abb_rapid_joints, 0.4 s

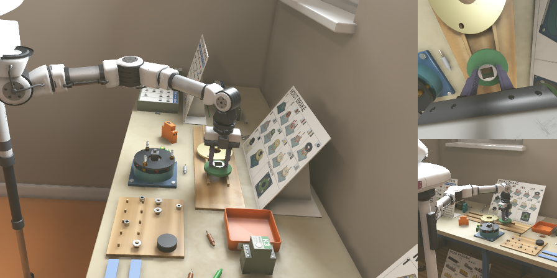R joints -20 97 95 59 81 89 54, 891 -110 56, 0 0 -100, 100 -5 0, 39. Torso joints 607. Base. Camera 692 -1167 684, 13 88 -45, 99 -9 11
MoveAbsJ [-19.9,97.2,95.4,59.2,81.1,89.1,53.9], vmax, fine, tool0;
g_MoveTo 38.9;
Set_torso [607.4];
Set_base [0.0,0.0,0.0];

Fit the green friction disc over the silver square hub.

MoveAbsJ [-24.8,103.4,91.3,68.5,77.1,93.7,48.3], vmax, fine, tool0;
g_MoveTo 33.1;
Set_base [0.0,0.1,0.0];
